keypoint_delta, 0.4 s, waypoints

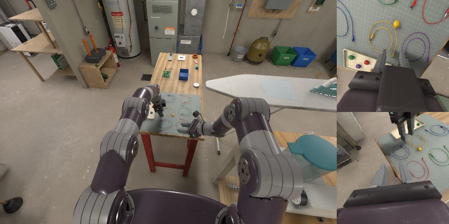R 75 687 480, -71 56 43, 51 -1 86, 36. L -47 746 647, 17 98 12, 3 11 -99, 36. Camera 792, 0 75 66, 100 0 0

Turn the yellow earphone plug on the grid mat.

R500500500 L505531498480500519484505477
